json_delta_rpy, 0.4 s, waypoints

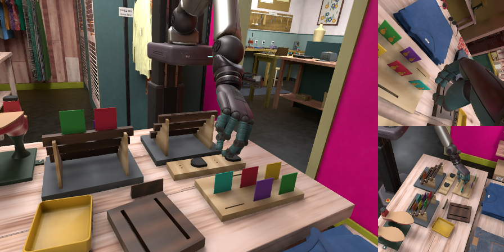R 694 -251 121, -1 -34 -94, 99 -13 3, 20, tips 15 29 124, 24 64 125, 6 64 125, -10 40 66, -22 39 59. Base. Camera 1051 -581 355, -78 51 -36, 52 85 6

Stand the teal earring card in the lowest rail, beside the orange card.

{"arm": {"position": {"x": 14.8, "y": -1.0, "z": -29.2}, "rotation": {"roll": -0.1, "pitch": -0.6, "yaw": 0.1}, "thumb": {"thumb_x": -0.1, "thumb_y": -0.2, "thumb_z": 0.0}, "index": {"index_x": 0.0, "index_y": 0.1, "index_z": 0.0}, "middle": {"middle_x": 0.0, "middle_y": 0.1, "middle_z": 0.0}, "ring": {"ring_x": -0.1, "ring_y": 0.0, "ring_z": -0.2}, "little": {"little_x": 0.3, "little_y": 0.0, "little_z": -0.1}}, "base": {"forward": -0.1, "left": 0.0, "turn_left": 0.0}}
